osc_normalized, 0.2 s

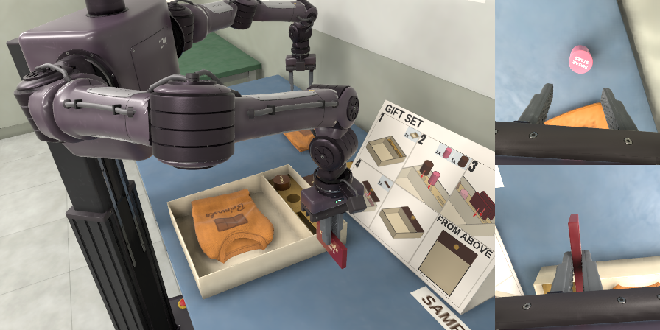R 495 -95 136, 0 0 -100, -80 -59 0, 10. L 309 756 104, 0 -1 -100, 99 11 0, 61. Base. Camera 537 -709 706, -26 80 -54, 96 25 -9

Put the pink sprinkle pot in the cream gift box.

[0.003, 0.001, -0.001, 0.000, 0.000, 0.000, 0.86, 0.001, 0.074, -0.063, 0.001, 0.003, 0.013, -0.10, 0.000, 0.000, 0.000]
